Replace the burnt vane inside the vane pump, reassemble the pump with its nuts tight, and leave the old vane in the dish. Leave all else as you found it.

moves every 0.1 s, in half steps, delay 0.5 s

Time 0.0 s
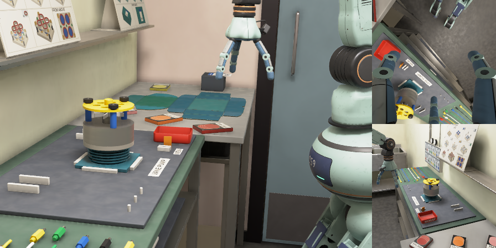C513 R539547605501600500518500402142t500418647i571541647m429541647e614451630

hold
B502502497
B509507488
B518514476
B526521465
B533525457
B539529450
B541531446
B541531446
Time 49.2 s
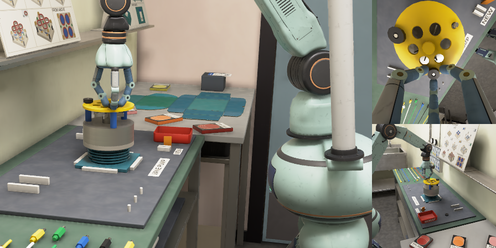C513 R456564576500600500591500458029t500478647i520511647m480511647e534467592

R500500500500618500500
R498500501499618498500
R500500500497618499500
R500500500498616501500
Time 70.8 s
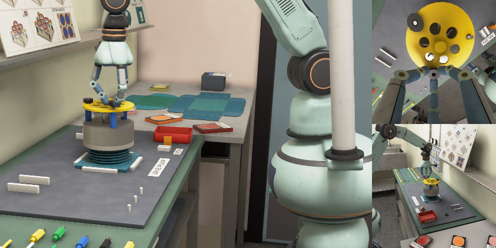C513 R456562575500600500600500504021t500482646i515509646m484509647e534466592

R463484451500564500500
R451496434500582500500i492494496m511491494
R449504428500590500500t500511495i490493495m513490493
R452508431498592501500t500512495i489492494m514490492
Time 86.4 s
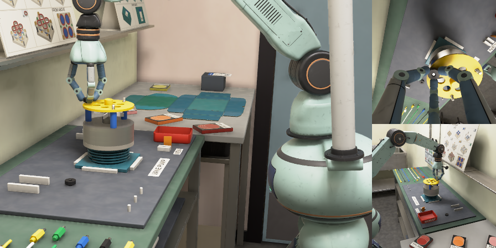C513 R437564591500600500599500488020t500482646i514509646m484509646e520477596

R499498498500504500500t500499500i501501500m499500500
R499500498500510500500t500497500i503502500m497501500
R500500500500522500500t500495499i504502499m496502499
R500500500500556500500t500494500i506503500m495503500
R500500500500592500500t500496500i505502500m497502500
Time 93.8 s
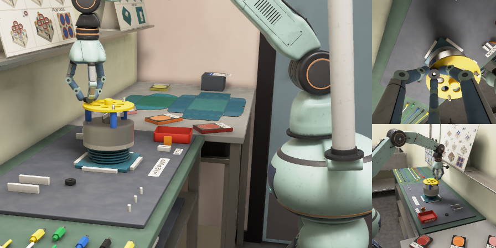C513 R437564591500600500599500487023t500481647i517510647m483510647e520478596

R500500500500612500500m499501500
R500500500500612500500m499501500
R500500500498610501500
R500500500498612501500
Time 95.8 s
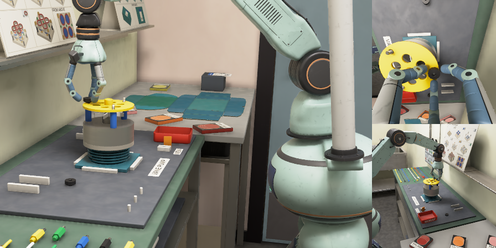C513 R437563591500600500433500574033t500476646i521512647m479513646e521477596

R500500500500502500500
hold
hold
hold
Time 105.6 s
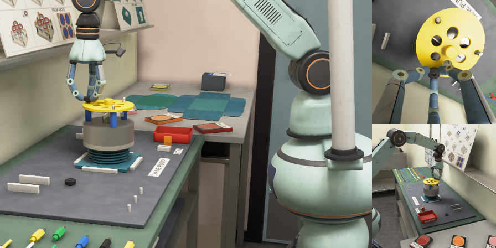C513 R437563591500600500513500401020t500481646i516509646m485508646e521477596

R501498502500430500500i484493492m512491493
R501496502
hold
hold
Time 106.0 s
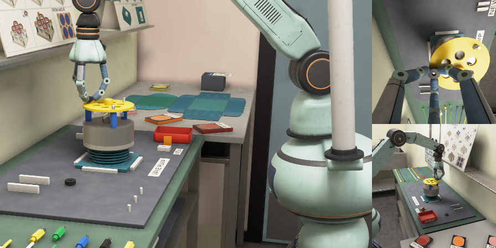C513 R437563591500600500586500448020t500481646i517507646m486510646e521477596

R500500500
Rt500508497i489494495m508494496
R500498500
R500486500
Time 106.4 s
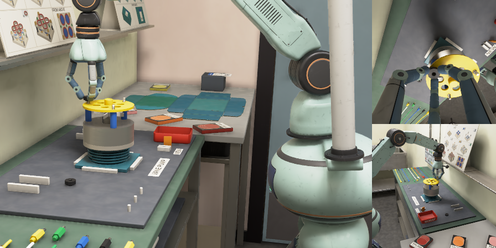C513 R437563591500600500599500488020t500481646i517508646m486509646e521477596

R501472504500502500500i489494495
R510468518500520500500
R519472538500544500500
R529482564500570500500
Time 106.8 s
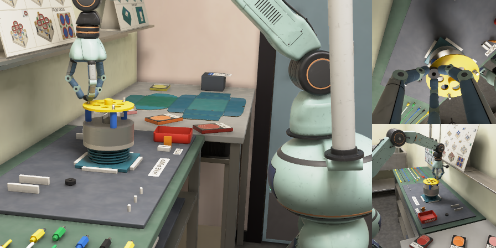C513 R437562591500600500599500488020t500481646i516508647m485509646e521477596

R541494586500588500500t500509496i489493494m510494495
R546500596500598500500t500510495i487492493m511493494
R546502596500598500500t500511495i486492492m513492493
R545506593500598500500t500512495i485491492
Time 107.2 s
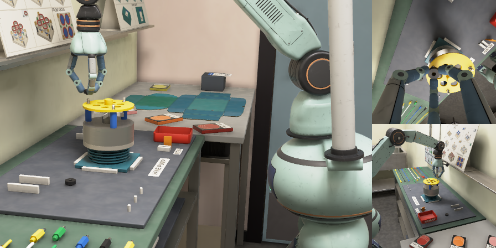C513 R438558592500600500598500481021t500481646i516509647m485508646e523475597

R541512588500600500500
R536520577500600500500
R532530567500598500500
R527540558500598500500
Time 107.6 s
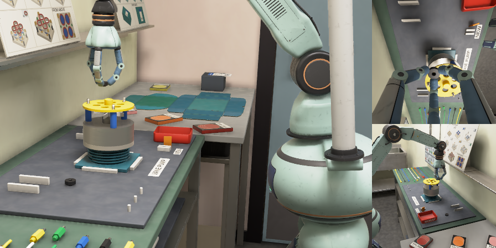C513 R448556612500600500562500422021t500481646i516509647m485508646e531468605

R526550553499600498500
R521562544499600498500
R515572533500598500500
R511582522500598500500
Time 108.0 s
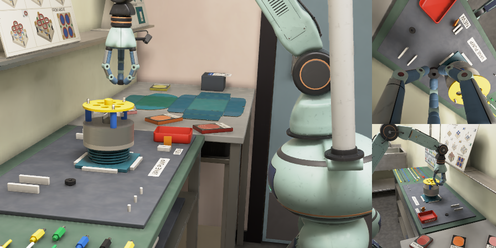C513 R455558628500600500501500400020t500481646i516509646m485508646e535466610

R507590515500600500500
R502596506500600500500
R502596499501596502500
R500580500501578502500
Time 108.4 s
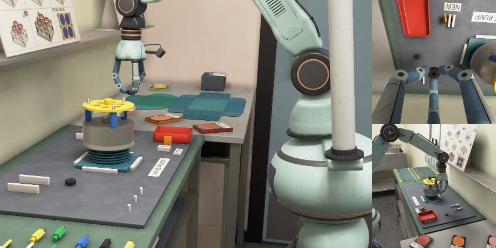C513 R461571641500600499426500433020t500481646i516509646m485508646e533469616

R500562500500556500500
R500542500500530500500
R502526499
R502512499t500508496i491493495m509495495
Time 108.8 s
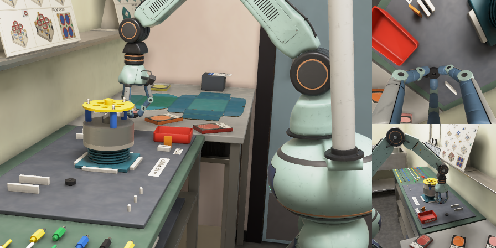C513 R462589643501600500400501493020t500481646i516509646m485508646e527474619

hold
hold
Rt500504499i495497498m505497498
Rt500500501i499500500m500499500
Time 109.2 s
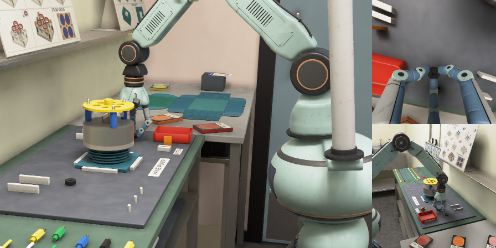C513 R462603643500600500407500536020t500481646i516509646m485508646e521481621

Rt500498500i502501500m498501500
R500498500t500496500i503502500m497502500
R498486501t500495500i505503500m495503500
R498468501500502500500t500495500i505503500m495503500
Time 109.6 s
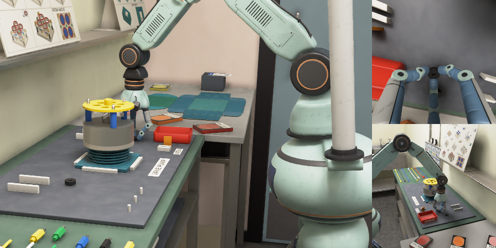C513 R463605643500600500407500536021t500481646i516508646m485508646e520481621

R500442500500508500500t500498500i503502500
R500420500500514500500
R499408498500522500500
R501404496500530500500
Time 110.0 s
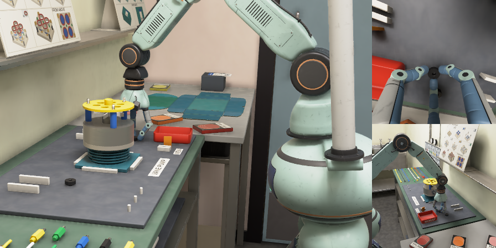C513 R463604643500600500407500536025t500478646i518510647m483509646e521481621

R498406488500532500500
R496416480498532501500
R493424471498532501500
R492432463499534498500
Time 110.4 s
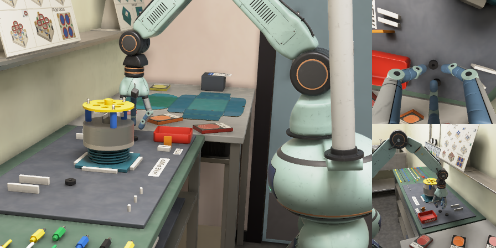C513 R462590643500600500410500543035t500474646i522512647m478512646e528474618

R490444451499534498500
R487456441500532500500
R483466430500530500500
R483476421498532501500
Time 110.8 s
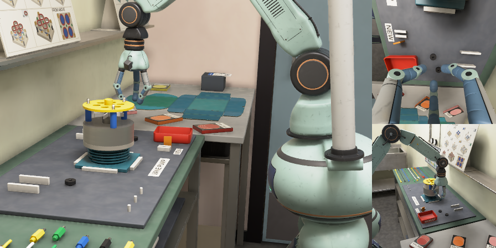C513 R462571640499600500423500563035t500475646i522512647m478512646e536467614

R482486411498532501500
R479492404498532501500
R479496397498526501500
R479500397497518499500
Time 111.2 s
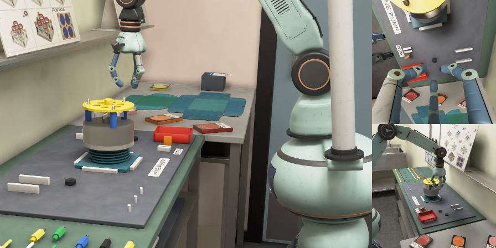C513 R460560630500600500439499579035t500475646i522512647m478512646e538465610

R480504408500510500500
R483512423
R490524451498500501500
R495536478
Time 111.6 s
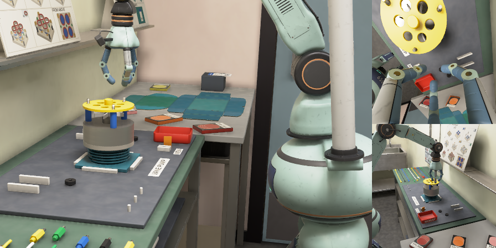C513 R456556612500600500459499591035t500475646i522512647m478512646e538464604

R498534494
R500526500
R500514500
hold
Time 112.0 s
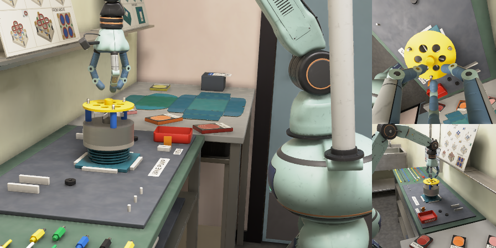C513 R452557591500600501468499595035t500475646i522512647m478512646e534466597

hold
hold
Rt500505500i495498500m504498500
hold
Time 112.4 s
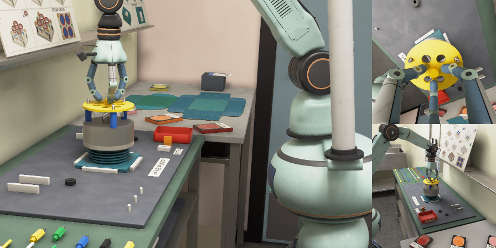C513 R451564588500600500467500595035t500475646i522512647m478512646e531468596

Rt500505500i495497500
Rt500505500i495497500m504498500
Rt500505500i495497500m504498500
Rt500505500i495497500m504498500
Rt500499500i499499499m504498500
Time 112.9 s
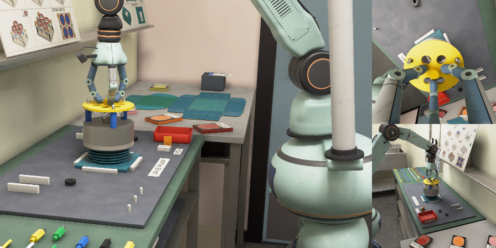C513 R451564588500600500467500595031t500477647i520512647m479512646e531468596

Rt500503498i495497497m504498498
Rt500509495i488493493m510494494
Rt500515493i482490490m515491491
Rt500511495i486492492m512493493
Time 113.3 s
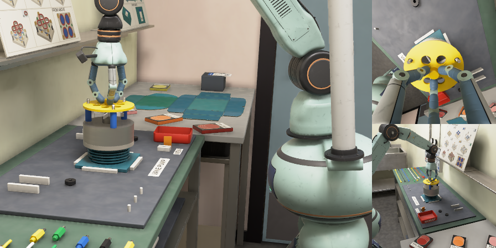C513 R451564588500600500467500595020t500483647i515509647m483509647e531468596

R500496500m512494494
R500484500t500510496
R502468499
R503458491
R505458477t500511495i485491492m513493493
R513472449t500512494i484490491m515492492
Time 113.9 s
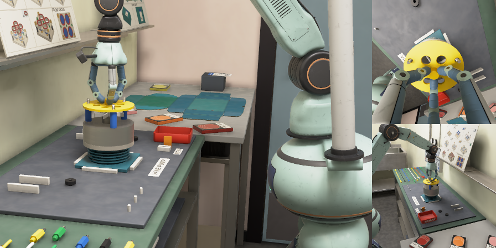C513 R451564588500600500467500594017t500484646i514508646m485508646e531468596

R519486422t500514493i482489489m516491490
R523496404i481488489m517490490
R525502397
R523504404
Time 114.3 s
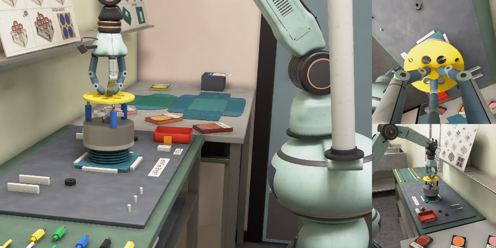C513 R452557587499600500467500595017t500484646i514508646m485508646e533467596

R521506415
R516518434
R514536451
R508564468
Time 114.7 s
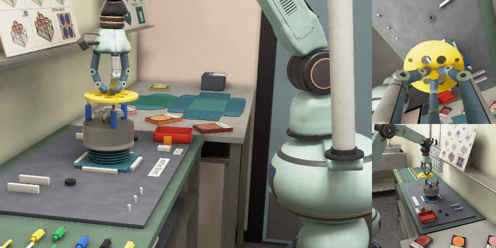C513 R457555567499600501467499595017t500484646i514508646m485508646e536465589

R505588477
R504602486
R501606491
R501604497
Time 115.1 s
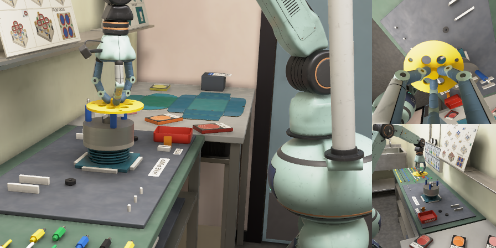C513 R460559552500600501467499595017t500484646i514508647m485508646e535467583

R502600499
R500584500
R500562500
R501542502
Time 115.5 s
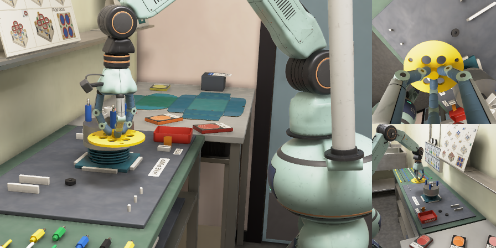C513 R461578548500600501467499595017t500484646i514508647m485508646e530471580

R501526502
hold
hold
hold
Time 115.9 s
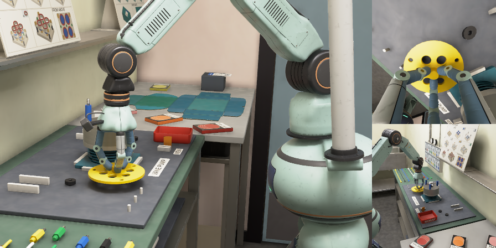C513 R461598548500600500467500595017t500484646i514508647m485508646e522479577

R500500500t500507497i490494495m509496496
Rt500501500i499500500m501500500
Rt500498500i502501500m498501500
R500498500t500496500i504502500m497502500
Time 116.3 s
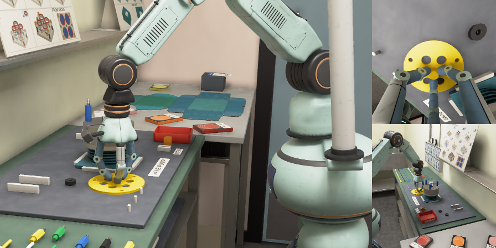C513 R461603548500600500467500595017t500484646i514508647m485508646e520482576

R500488500t500491499i509505499m493504499
R500472500t500491500i509505499m493505500
R500448500499508498500t500494500i506503500m496503500
R500428500499518498500
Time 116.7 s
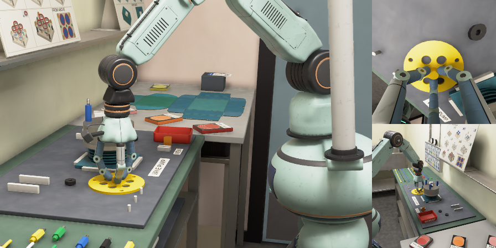C513 R461603548500600500467500595019t500483647i514509647m484509646e520482576

R501412502500528500500
R499402503500536500500
R499402509500538500500m500500501
R497406516500540500500
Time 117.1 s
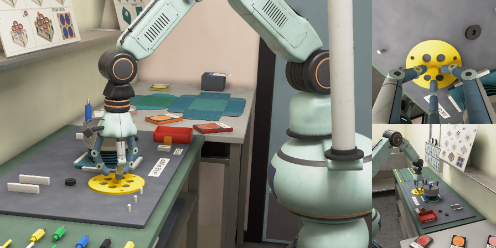C513 R461599548500600500468500595036t500474646i522513646m478512646e521481576

R493416525499540498500
R490430533499540498500
R486444542500538500500
R487458551500538500500
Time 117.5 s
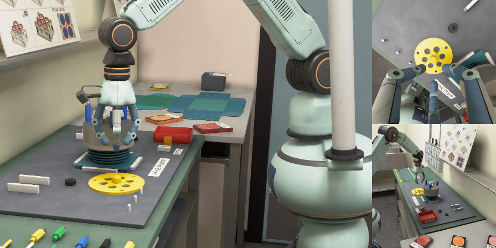C513 R461576549500600500494500600038t500473646i524514647m477513646e530471580

R486472561500540500500
R483484571502538499500
R479490583502538499500
R475496592500538500500
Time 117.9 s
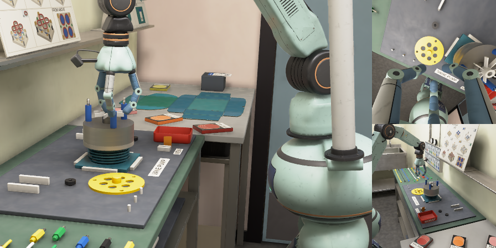C513 R459560556500600500524500597038t500473646i524514647m477513647e535467585

R478502587500530500500
R481510578500522500500
R489524550502512499500
R493538525
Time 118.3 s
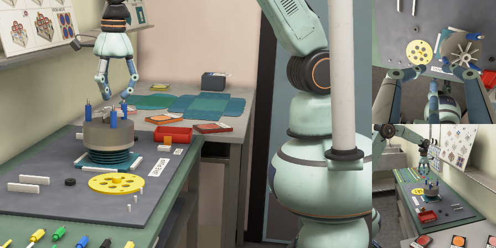C513 R455556571500600500551500586038t500473646i523514647m477513647e535466591

R498546507
R500548500
R500538500
R500526500
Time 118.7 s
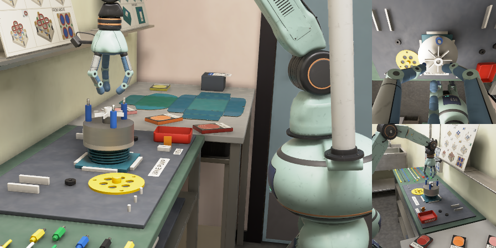C513 R452557587500600499565501576038t500473646i524514647m477513647e534466595

R500512500
hold
hold
Rt500504500i495497500m505497500
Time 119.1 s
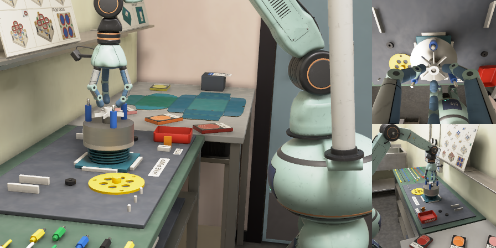C513 R451568589500600500566500576038t500473646i523514647m477513647e530469596

hold
Rt500504501m505497500
Rt500504501i495497500m505497500
Rt500505500i495497500m505497500
Rt500506500i495497500m505497500
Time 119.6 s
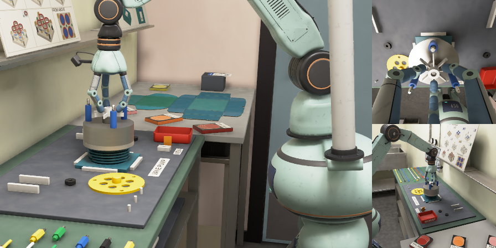C513 R451570589500600500565500576036t500474646i523513647m478513647e529470596

Rt500506500i495497500m506497500
Rt500507497i492495496m509495495
Rt500518490i477487485m523487484
Rt500528481i466480471m534480470
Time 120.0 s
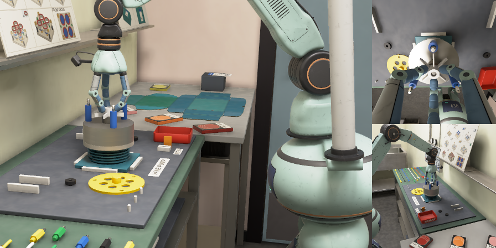C513 R451569589500600500565500576025t500479647i518510647m483509647e529470596

Rt500530480i464479468m536479468
Rm535480469
hold
hold
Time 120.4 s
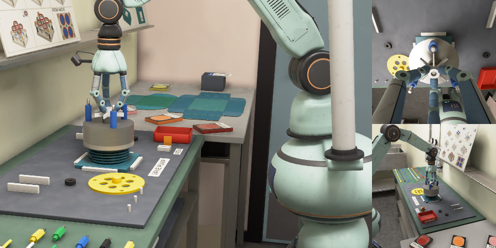C513 R451569588500600500565500576018t500482647i515509647m486508647e529470596

R500490500
R500482500
R500476500
R500472500
R500474500
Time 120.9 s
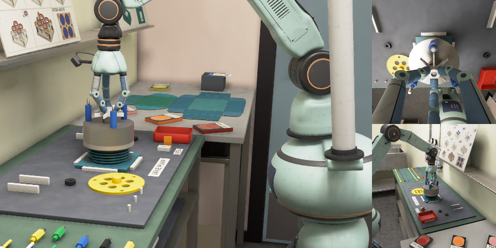C513 R451570588500600500565500576016t500483646i514509646m487508646e529470596

R500474500
hold
R500498500
Rt500528482i466477469
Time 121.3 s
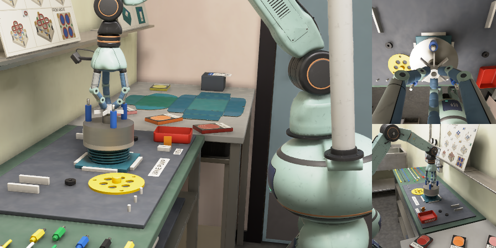C513 R451567588500600500565500576016t500484646i514509646m487508646e530469596

hold
R503498501t500526484i468478472m533481473
R500486500t500522487i472481477m529484478
R501472502t500520489i475482480m526485481
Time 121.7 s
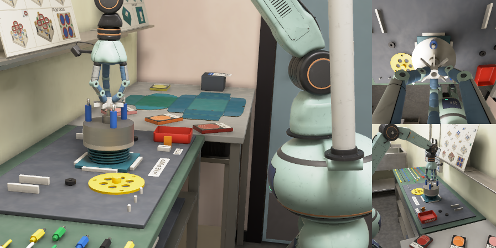C513 R451563588500600500565500576016t500484646i514510646m487508646e531468596

R502462508t500518490i477483482m524487483
R509460520t500517491i478485484m522488485
R517474547t500517492i479486486m521489487
R528488573t500516492i479487486m519489488
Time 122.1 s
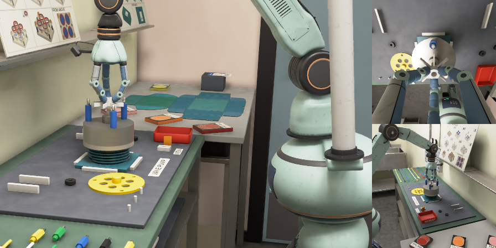C513 R451562589500600500565500576017t500483646i514509646m487508646e532468596

R535498588i480487487
R536502591t500516492m518490489
R530506581i481487487
R526510567
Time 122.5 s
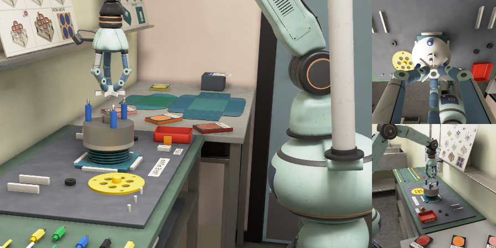C513 R453555594500600500565500576017t500482646i515508646m487508646e536465598

R521526552t500515493i481488488
R516546543m517490490
R512570532
R509588522
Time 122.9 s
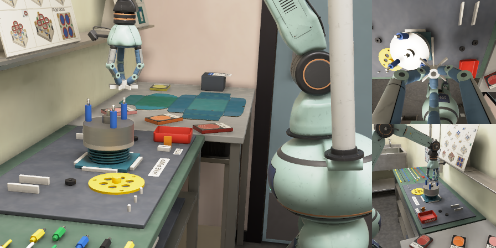C513 R460555613500600500565500576017t500482646i515508646m487508646e541462604

R507600515
R503602510
R501602504
R500598500
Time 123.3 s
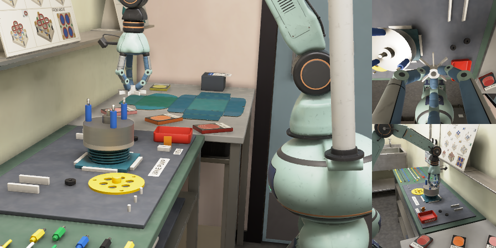C513 R464565622500600500565500576018t500482646i515508646m487508646e540463608

R500578500
R500558500
R502540499
R502526499
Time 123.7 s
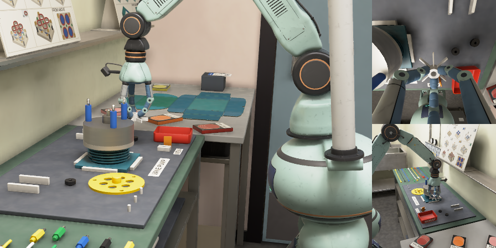C513 R465584625500600500565500576018t500482646i515508646m487507646e533468610

R500512500
hold
hold
Rt500511495i486490492m513493493
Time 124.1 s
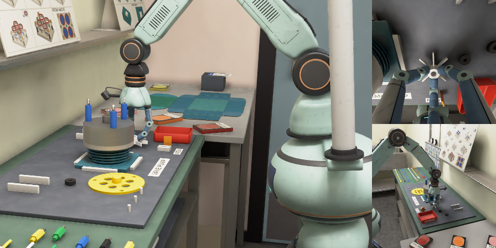C513 R465601625500600500565500576018t500482646i515508646m487507646e524476612

Rt500504499i495497498m505497498
Rt500499500i501501500m499500500
R500498500t500497500i503502500m497502500
R500486500t500495500i504502500m496502500
R500470500
R500444500500492500500t500499500m496502500
R500424500500482500500t500500499i501501500m497502500
R499408498500472500500
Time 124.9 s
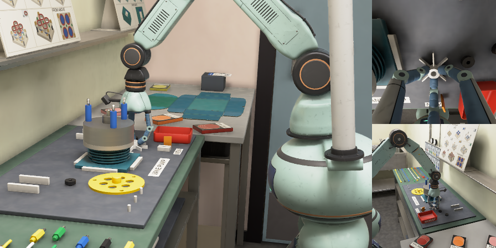C513 R465602625500600500565500576020t500481647i516509647m486508647e523476612

R497400497500464500500
R491398490500462500500t500500501
R487402485499460498500
R480418477499460498500
